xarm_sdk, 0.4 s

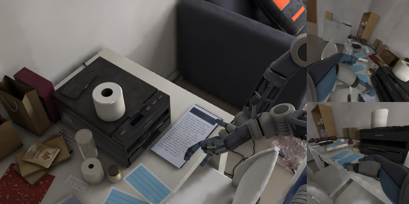R 575 156 65, -19 79 -58, 95 29 9, 47, tips 48 34 98, 18 92 103, 4 96 104, -10 89 102. L 541 166 290, 92 8 -39, 13 -99 9, 81, tips 13 10 103, 18 -89 104, 3 -89 105, -11 -90 102. Camera 235 742 1196, 44 -48 -76, -77 -63 -5
right.set_servo_cartesian([574.7, 156.4, 65.0, 171.5, -53.8, 113.7])
right.set_gripper_position(496)
right.move_thumb(48.1, 34.4, 98.1)
right.move_index(18.2, 92.1, 102.9)
right.move_middle(3.7, 96.0, 104.4)
right.move_ring(-10.3, 88.5, 102.4)
left.set_servo_cartesian([541.3, 166.4, 289.9, 166.8, -66.5, 19.6])
left.set_gripper_position(850)
left.move_thumb(12.6, 10.3, 103.3)
left.move_index(17.8, -89.0, 104.3)
left.move_middle(3.4, -89.5, 105.3)
left.move_ring(-10.6, -90.1, 102.1)

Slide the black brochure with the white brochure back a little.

right.set_servo_cartesian([570.4, 104.6, 115.8, 171.5, -53.8, 113.7])
right.set_gripper_position(850)
right.move_thumb(14.3, -10.7, 103.3)
right.move_index(17.7, 89.0, 104.3)
right.move_middle(3.7, 89.8, 105.0)
right.move_ring(-10.2, 89.4, 102.2)
